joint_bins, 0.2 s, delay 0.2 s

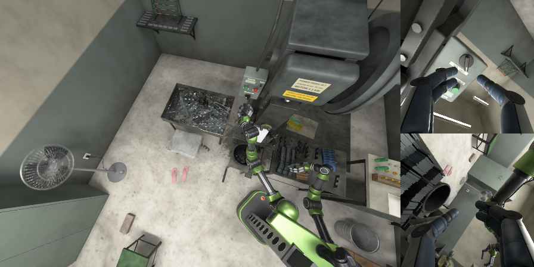R joints -39 55 77 42 -109 -103, 428 313 862, -75 58 -32, -56 -30 77, 30, tips 0 -24 145, 12 23 147, -12 23 147. L joints 71 82 73 2 -87 -63, 412 927 1205, 82 57 -1, -47 67 -57, 35, tips 0 27 145, 12 -26 147, -12 -26 146. Torso joints 230. Base. Camera -165 709 2167, 16 30 -94, 74 -67 -9

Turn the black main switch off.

128 128 128 128 128 128 61 128 128 128 128 128 128 128 128 128 128 128 129 128 127 128 70 128 128 128 128 128 128 128 128 128 128 128 128 128
